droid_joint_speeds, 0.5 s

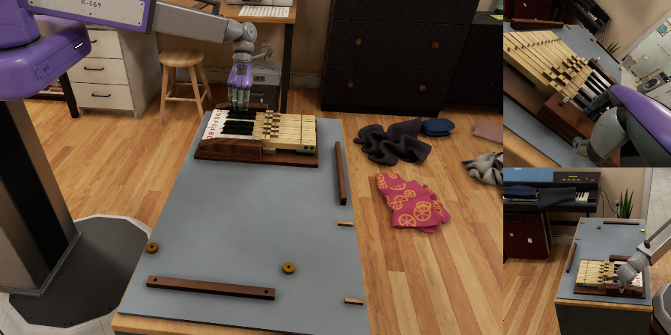R joints -44 70 224 -26 -97 135, 544 347 71, -1 -1 -100, 3 -100 0, 41, tips 15 19 122, 21 76 123, 4 74 122, -13 76 120, -28 75 108. Torso joints 688. Base. Camera 699 -758 663, -9 79 -61, 99 12 0

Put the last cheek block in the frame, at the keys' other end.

[0.00, 0.04, -0.011, 0.00, -0.04, -0.02, 0.55, 0.000, 0.002, 0.000, 0.000, -0.002, 0.000, -0.002, 0.005, 0.001, 0.000, 0.000, -0.002, 0.000, 0.000, 0.000, 0.000, 0.000, 0.000, 0.000]
